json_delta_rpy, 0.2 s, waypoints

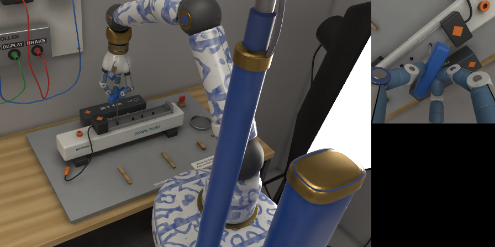R 540 109 1046, 0 2 -100, 90 44 1, 9, tips 0 -18 145, 6 8 142, -3 8 141. Base. Camera -475 548 1797, 65 -46 -61, -50 -86 11

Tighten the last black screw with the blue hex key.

{"arm": {"position": {"x": -0.6, "y": -2.5, "z": -0.3}, "rotation": {"roll": 0.0, "pitch": 0.0, "yaw": -27.0}, "grip": 0.25, "thumb": {"thumb_x": 0.0, "thumb_y": 36.4, "thumb_z": -25.9}, "index": {"index_x": -31.8, "index_y": -22.5, "index_z": -37.0}, "middle": {"middle_x": 29.1, "middle_y": -23.6, "middle_z": -34.3}}, "base": {"forward": -0.1, "left": 0.1, "turn_left": 0.0}}
